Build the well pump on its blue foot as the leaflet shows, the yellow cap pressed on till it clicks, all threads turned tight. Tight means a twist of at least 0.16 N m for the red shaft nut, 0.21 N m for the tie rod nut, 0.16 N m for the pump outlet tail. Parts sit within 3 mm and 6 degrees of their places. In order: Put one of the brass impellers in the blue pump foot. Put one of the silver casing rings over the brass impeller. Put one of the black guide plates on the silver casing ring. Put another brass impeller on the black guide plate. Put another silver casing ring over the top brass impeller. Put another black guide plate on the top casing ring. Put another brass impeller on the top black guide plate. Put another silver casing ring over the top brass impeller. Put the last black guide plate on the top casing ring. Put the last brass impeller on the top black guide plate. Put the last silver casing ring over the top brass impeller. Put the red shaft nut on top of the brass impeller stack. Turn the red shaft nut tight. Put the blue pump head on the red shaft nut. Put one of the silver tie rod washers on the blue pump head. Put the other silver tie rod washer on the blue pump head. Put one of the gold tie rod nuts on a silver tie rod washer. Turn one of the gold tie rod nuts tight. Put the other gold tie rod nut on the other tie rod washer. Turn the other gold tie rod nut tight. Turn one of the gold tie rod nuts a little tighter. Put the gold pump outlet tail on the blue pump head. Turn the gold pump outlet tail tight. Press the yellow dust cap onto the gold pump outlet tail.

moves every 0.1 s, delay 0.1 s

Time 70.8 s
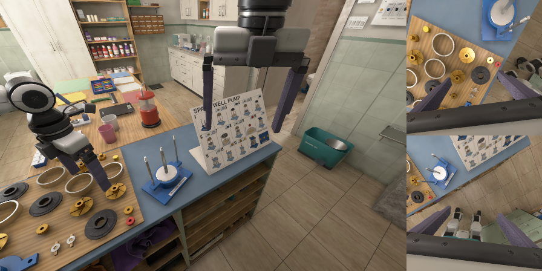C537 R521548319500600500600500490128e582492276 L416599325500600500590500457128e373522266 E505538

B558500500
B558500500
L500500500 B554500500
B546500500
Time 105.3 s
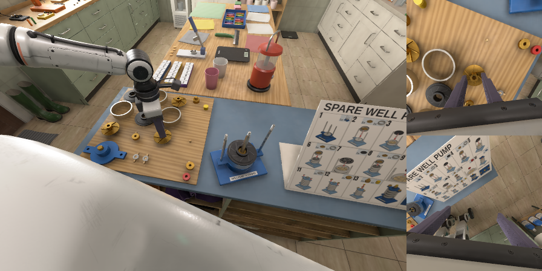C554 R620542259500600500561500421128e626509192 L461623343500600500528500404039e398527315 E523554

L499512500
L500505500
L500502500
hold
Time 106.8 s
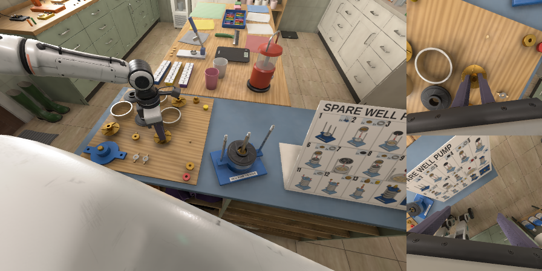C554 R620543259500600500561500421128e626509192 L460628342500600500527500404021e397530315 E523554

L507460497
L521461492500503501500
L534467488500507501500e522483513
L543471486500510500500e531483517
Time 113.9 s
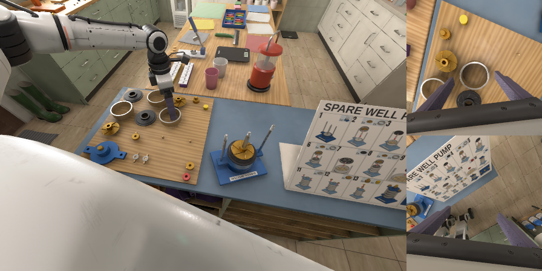C554 R620543259500600500561500421128e625509192 L467618370500600500531500405111e412529323 E523554

L498506499
L495514498
L495521498
L497523499
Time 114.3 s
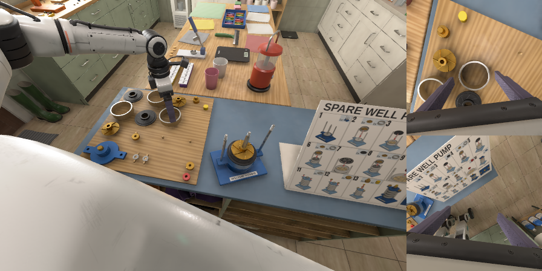C554 R620543259500600500561500421128e625509192 L466622369500600500531500405111e412530323 E523554

L499519500
L500512500e505501502
L500505500e502499501
hold
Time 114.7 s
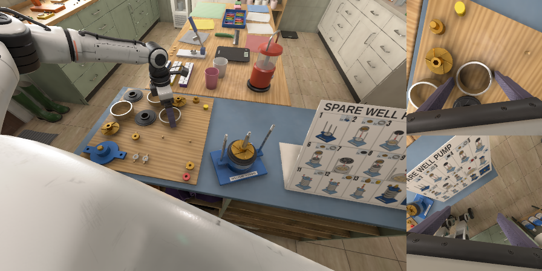C554 R620542259500600500561500421128e625509192 L466629369500600500531500405111e413533324 E523554

hold
L500500500500500500475
hold
hold
hold
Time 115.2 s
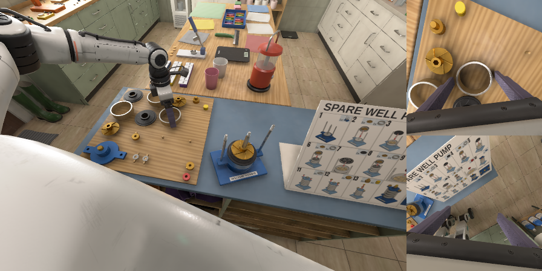C554 R620543259500600500561500421128e625509192 L466629369500600500531500405106e413533324 E523554

hold
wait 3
L500494500
L500485500
L502471499
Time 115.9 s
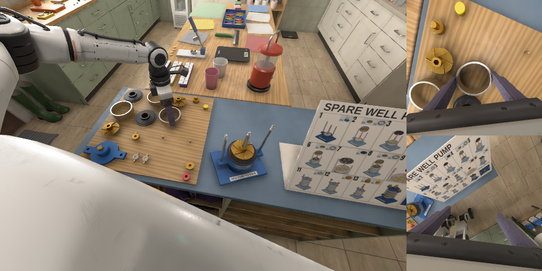C554 R620543259500600500561500421128e625509192 L466628369500600500531500405095e413533323 E523554

L505460496
L516460488
L527467478e506483501
L534472472e512482503
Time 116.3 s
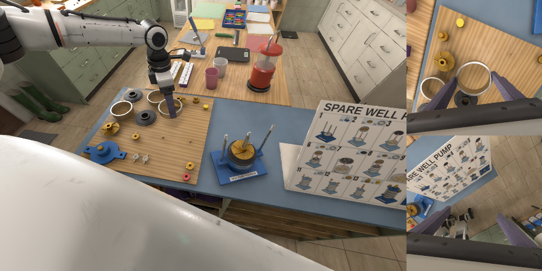C554 R620543259500600500561500421128e626509192 L470613365500600500531500405095e411527322 E523554

L537473470
L537472470
L537471470
L536469471e523483504
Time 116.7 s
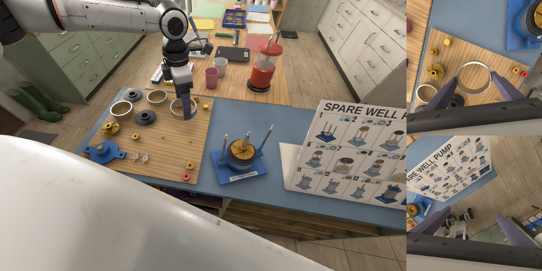C554 R620542259500600500561500421128e625509192 L486600352500600500531500405095e417520324 E523554

L536468472e524479502
L535468472
L535469472
L537471471
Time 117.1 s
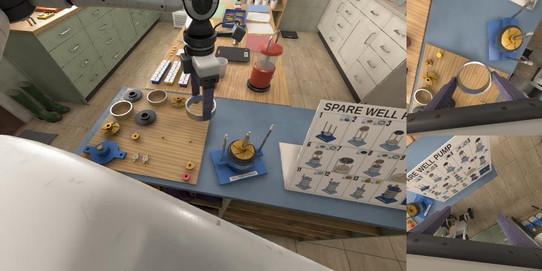C554 R620542259500600500561500421128e625509192 L501587339500600500531500405095e427512325 E523554

L539475469
L540481467e537484497
L541486467e539486495
L539491469e538491495
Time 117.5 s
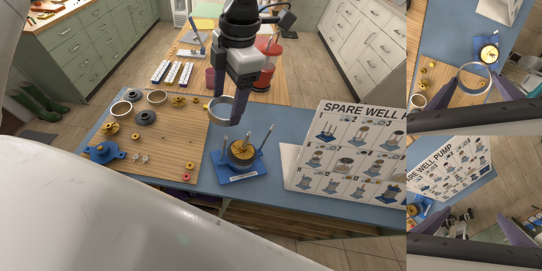C554 R620542259500600500561500421128e625509192 L518577325500600500531500405095e442505324 E523554

L535495472e535494494
L525498480
L515499488
L507500494
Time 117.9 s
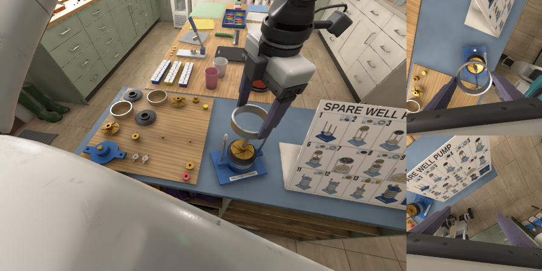C554 R620542259500600500561500421128e625509192 L531575314500600500531500405095e456502321 E523554

hold
hold
hold
L500506501
L500515500
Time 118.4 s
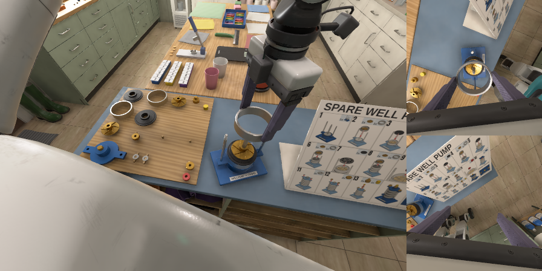C554 R620542259500600500561500421128e625509192 L533576313500600500531500405095e458502321 E523554

L500530500
L500542500e505517506
L500549500e507520506
L500548500e507521505
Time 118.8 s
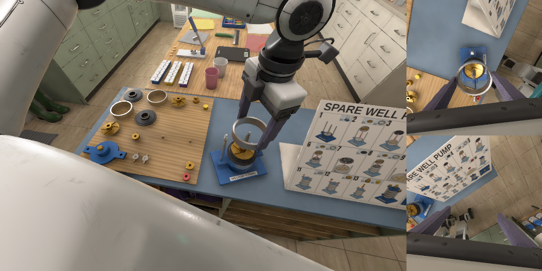C554 R620542259500600500561500421128e625509192 L533589314500600500531500405095e459508323 E523554

L499539499
L499526499
L500516500
L500511500
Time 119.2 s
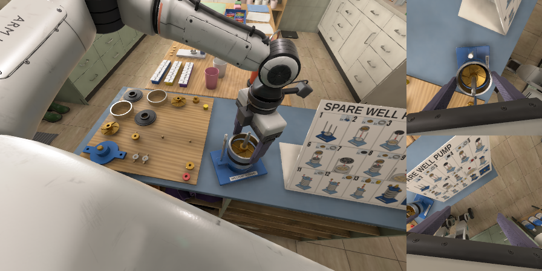C554 R620542259500600500561500421128e625509192 L533606313500600500531500405095e462516325 E523554

L500505500
hold
hold
L500499500
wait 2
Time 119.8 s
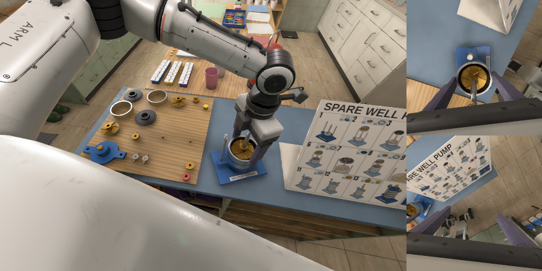C554 R620542259500600500561500421128e625509192 L533609313500600500531500405095e462518325 E523554

hold
L500500500500500500515
hold
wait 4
L500498500
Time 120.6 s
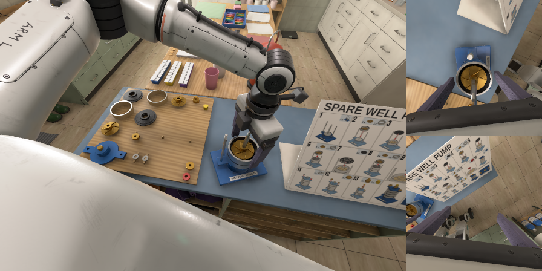C554 R620542259500600500561500421128e625509192 L533609313500600500531500405110e462518325 E523554

L500493500
L500483500
L500469500
L500459500
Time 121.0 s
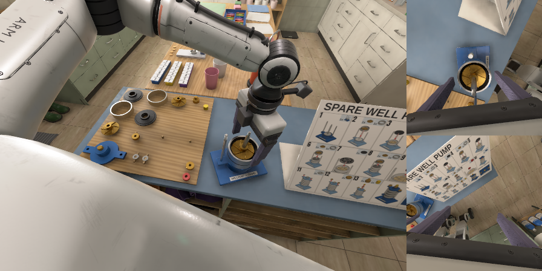C554 R620542259500600500561500421128e625509192 L533603313500600500531500405110e461516325 E523554

L500453500e496475493
L499454501
L498463502
L493478507500500501460
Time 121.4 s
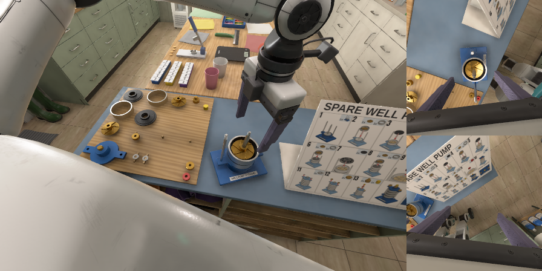C554 R620542259500600500561500421128e625509192 L533583314501600500531500405110e459507323 E523554

L485495517500500501460
L477508525500500500460
L469516531
L464518534500500500460e466511506
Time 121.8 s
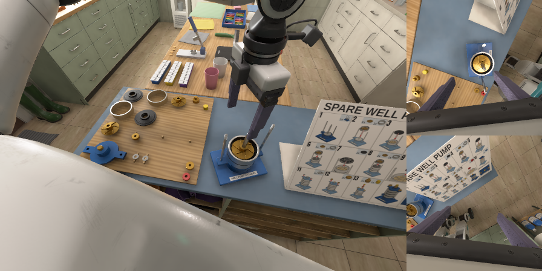C554 R620542259500600500561500421128e625509192 L525582322500600500531500405096e452506324 E523554

L461518532500500501473e465509503
L460518530e465509501
L458518528500500500500
L457518526
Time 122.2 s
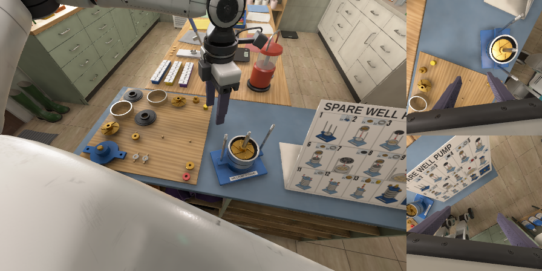C554 R620542259500600500561500421128e625509192 L508590336500600500531500405069e436511326 E523554

L455518523
L454518520e465511493
L453518518e467509491
L454518519e467510489
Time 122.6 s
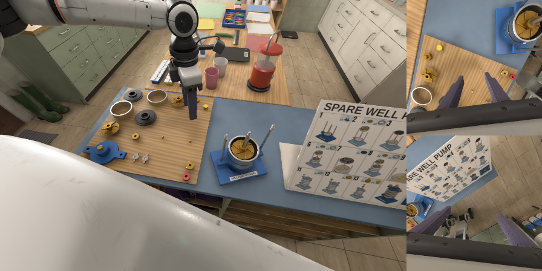C554 R620542259500600500561500421128e625509192 L488599346500600500531500405058e419517324 E523554

L454518519e469512488
L453518520e472513488
L454517521e475512488
L455518521e480509489
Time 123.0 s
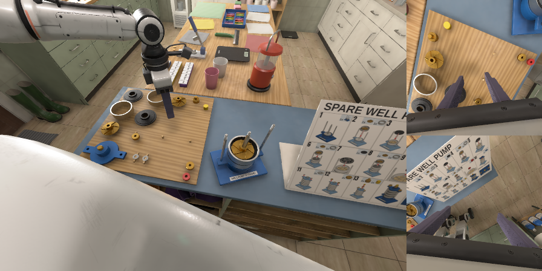C554 R620542259500600500561500421128e625509192 L468607355500600500531500405058e405523319 E523554

L455518522
L457517523
L460516522
L467513519
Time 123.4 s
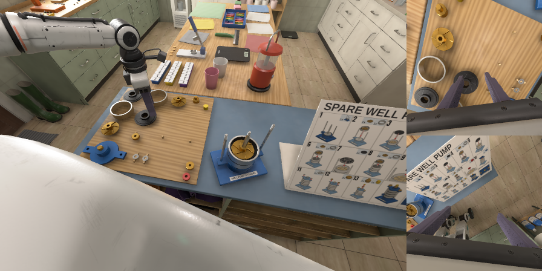C554 R620542259500600500561500421128e625509192 L448614365500600499531499405058e397527315 E523554

L478509513
L487505508
hold
L499500501
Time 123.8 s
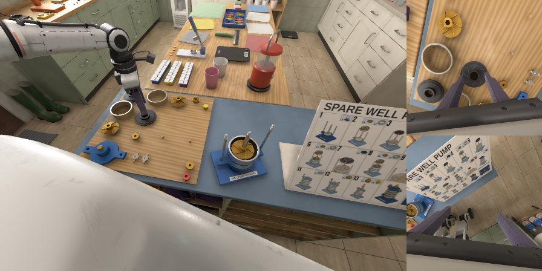C554 R620542259500600500561500421128e625509192 L440618370500600500531499405058e395529313 E523554

hold
hold
L498507499
L496515498
L495522498e501504501
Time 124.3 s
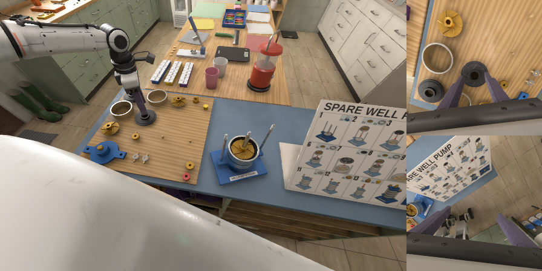C554 R620542259500600500561500421128e625509192 L439619370500600500531500405058e395530313 E523554

L496524499e503505503
L498520499e503503502
L499513499e502504502
L500505500
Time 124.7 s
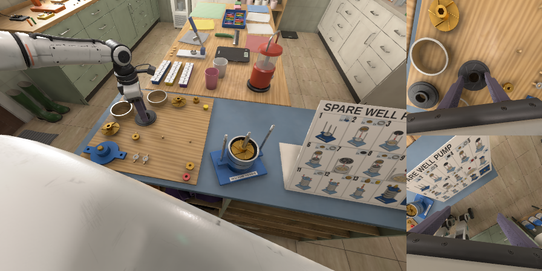C554 R620543259500600500561500421128e626509192 L438629370500600500531500405058e396532314 E523554

hold
hold
L500500500500500500475
hold
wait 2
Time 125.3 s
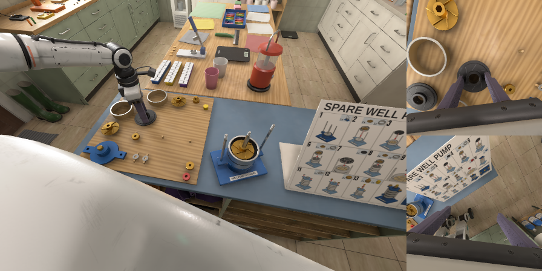C554 R620542259500600500561500421128e625509192 L438630370500600500531500405058e396533314 E523554

hold
hold
hold
hold
L500494500
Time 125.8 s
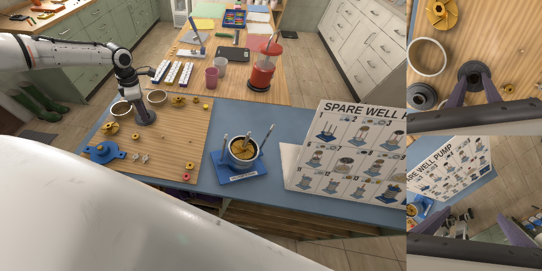C554 R620542259500600500561500421128e625509192 L438630370500600500531500405040e396533314 E523554

L501485500500500500490
L502472500
L504463497
L513462488
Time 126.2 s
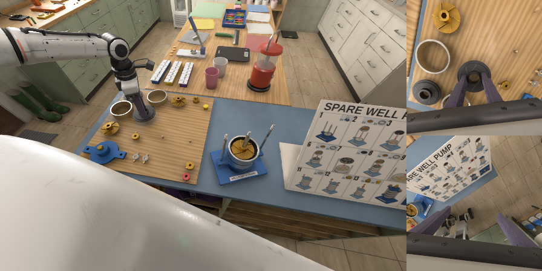C554 R620542259500600500561500421128e625509192 L438621370500600500531500405040e395531313 E523554

L524466479e497487496
L531470473e501486499
L536473470
L537475469
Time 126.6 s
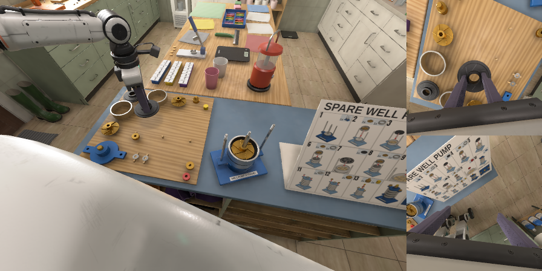C554 R620542259500600500561500421128e625509192 L449606360500600501531501405040e393525311 E523554

L536475469
L536475468
L536475468
L537476469e518483509
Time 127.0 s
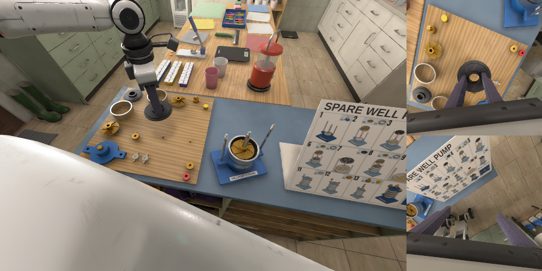C554 R620542259500600500561500421128e625509192 L465595346500600501531501405040e397521313 E523554

L537475469e520480509
L536475469
L536475470
L534477472
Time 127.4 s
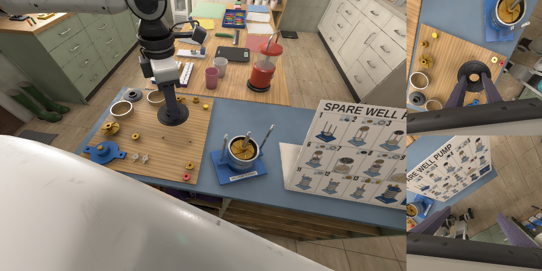C554 R620542259500600500561500421128e625509192 L481585332500600501531501405040e406514317 E523554

L530480475
L521485482e519487503
L512491489e511489500
L506496495e505495500
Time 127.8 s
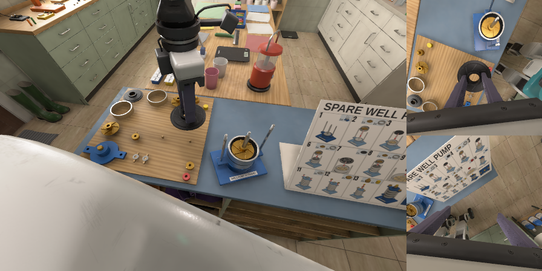C554 R620542259500600500561500421128e625509192 L492577322499600500531500405040e416507320 E523554

hold
L500500500
hold
B500500499
B500500491
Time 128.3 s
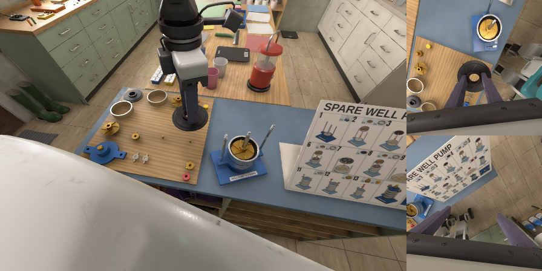C554 R620542259500600500561500421128e625509192 L493576321500600500531500405040e417506320 E523554

B500500477
R501500499 B500500460
B500500447
R501500498 L502499500 B500500438
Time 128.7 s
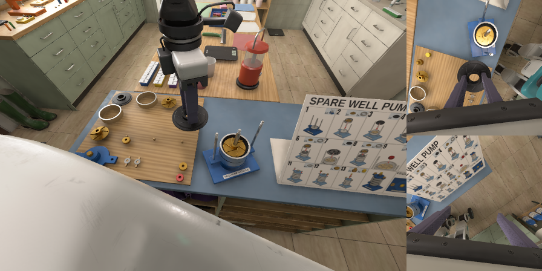C554 R620542258500600500561500421128e626509194 L493576321500600500531500405040e415506318 E523554

B500500433
B500500433
B500500438
B500500448
